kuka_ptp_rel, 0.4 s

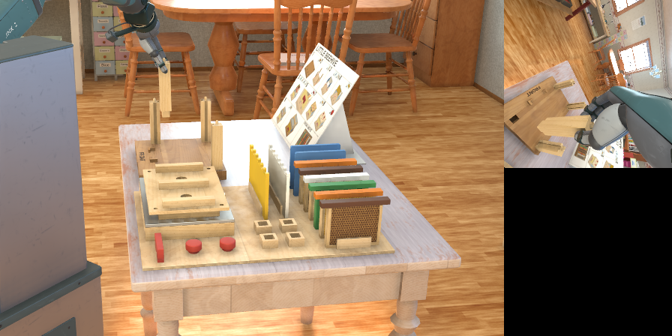R joints 75 55 55 25 -39, 248 -760 319, -31 -31 -90, 70 -71 0, 23, tips 15 28 124, 23 65 126, 6 66 125. Torso joints 716. Base. Camera -1027 680 804, 53 -77 -37, -82 -57 2

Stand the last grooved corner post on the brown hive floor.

PTP_REL {A1 -1.14, A2 7.69, A3 0.52, A4 -8.32, A5 0.81}
GRIP(7.9)
